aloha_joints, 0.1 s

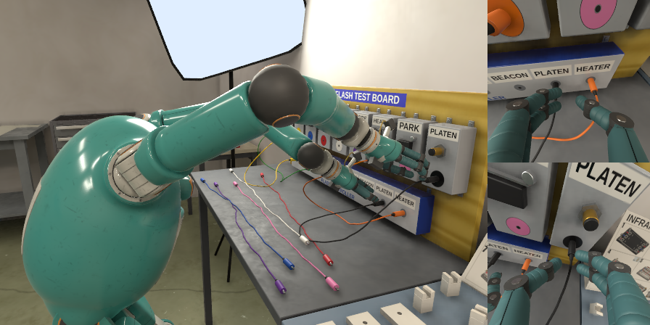R joints 142 77 -122 103 -126 46 -31, 690 -303 220, 83 -11 -54, 11 -93 35, 20, tips 0 -19 146, 12 17 146, -12 19 147. L joints 132 9 -110 60 -117 56 0, 682 -159 113, 82 -5 -57, -13 -99 -9, 20, tips 0 19 145, 12 -18 146, -12 -19 147. Torso joints 422. Base. Camera 48 -937 462, 29 92 -25, 95 -31 -2
[2.297, 0.154, -1.923, 1.056, -2.040, 0.975, 0.001, 0.16, 0.000, 0.019, 0.145, 0.012, -0.018, 0.146, -0.012, -0.019, 0.147, 2.477, 1.344, -2.130, 1.798, -2.191, 0.803, -0.541, 0.16, 0.000, -0.019, 0.146, 0.012, 0.017, 0.146, -0.012, 0.019, 0.147, 0.422, 0.000, 0.000, 0.000]

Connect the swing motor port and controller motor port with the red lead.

[2.356, 0.159, -1.880, 1.070, -1.987, 1.023, -0.038, 0.16, 0.000, 0.019, 0.145, 0.012, -0.018, 0.146, -0.012, -0.019, 0.146, 2.527, 1.397, -2.125, 1.870, -2.170, 0.852, -0.562, 0.17, 0.000, -0.019, 0.146, 0.012, 0.018, 0.146, -0.012, 0.019, 0.147, 0.422, 0.000, 0.000, 0.000]
